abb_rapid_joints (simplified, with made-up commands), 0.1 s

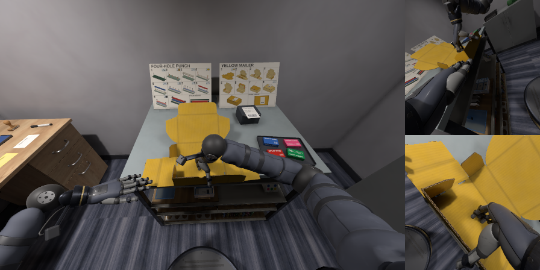R joints 54 23 -67 114 44 -97 55, 433 -17 890, -27 -10 -96, 90 33 -29, 96, tips 16 -21 117, 21 87 125, 2 100 123, -12 90 122, -28 91 108. L joints -25 45 19 121 96 -72 -55, 333 271 868, 4 -31 -95, -44 85 -29, 30, tips 56 -104 74, 27 -144 97, 4 -153 102, -17 -142 101, -40 -123 85. Torso joints 695. Base. Head -2 44. Camera 129 -2 1411, 72 -2 -69, -3 -100 0
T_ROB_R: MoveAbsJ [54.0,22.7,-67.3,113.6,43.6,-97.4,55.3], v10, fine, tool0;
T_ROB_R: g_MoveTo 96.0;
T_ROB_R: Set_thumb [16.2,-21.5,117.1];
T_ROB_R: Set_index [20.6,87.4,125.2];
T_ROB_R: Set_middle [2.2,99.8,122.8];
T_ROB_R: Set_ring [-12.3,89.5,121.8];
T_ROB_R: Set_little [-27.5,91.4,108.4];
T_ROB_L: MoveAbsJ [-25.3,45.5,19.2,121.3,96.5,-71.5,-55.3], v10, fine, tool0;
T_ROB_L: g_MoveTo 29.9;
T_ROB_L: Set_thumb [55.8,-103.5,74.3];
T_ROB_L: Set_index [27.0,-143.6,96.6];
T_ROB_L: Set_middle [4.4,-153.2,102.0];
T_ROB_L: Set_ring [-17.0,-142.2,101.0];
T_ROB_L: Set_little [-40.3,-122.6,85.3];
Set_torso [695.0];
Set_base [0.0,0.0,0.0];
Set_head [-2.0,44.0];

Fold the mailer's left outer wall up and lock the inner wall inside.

T_ROB_R: MoveAbsJ [53.0,22.8,-67.8,111.9,44.8,-96.6,54.3], v100, fine, tool0;
T_ROB_R: g_MoveTo 85.2;
T_ROB_R: Set_thumb [15.4,-18.7,118.1];
T_ROB_R: Set_index [20.7,87.2,125.2];
T_ROB_R: Set_middle [3.6,96.4,125.5];
T_ROB_R: Set_ring [-12.4,89.9,121.8];
T_ROB_L: MoveAbsJ [-35.8,36.2,25.7,119.9,97.6,-69.3,-70.8], v500, fine, tool0;
T_ROB_L: g_MoveTo 29.5;
T_ROB_L: Set_thumb [56.0,-103.4,74.4];
T_ROB_L: Set_index [27.0,-143.8,96.4];
T_ROB_L: Set_middle [4.5,-153.1,102.0];
T_ROB_L: Set_ring [-17.3,-145.3,96.6];
T_ROB_L: Set_little [-40.4,-123.1,84.7];
Set_torso [694.2];
